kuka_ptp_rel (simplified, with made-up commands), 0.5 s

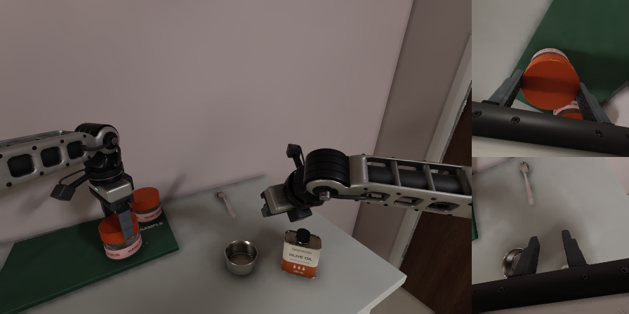R joints 89 62 -88 120 -123 69 60, 510 -230 117, 64 5 -77, 8 -100 0, 36. L joints 99 11 -107 44 -73 86 157, 598 125 86, 0 0 -100, 82 58 0, 79. Torso joints 316. Base. Camera 129 -26 426, 89 -26 -38, -28 -96 0

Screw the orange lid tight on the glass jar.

L: PTP_REL {A1 -0.05, A2 0.01, A3 -0.04, A4 0.02, A5 -0.01, A6 -0.03, A7 0.03}
L: GRIP(69.1)
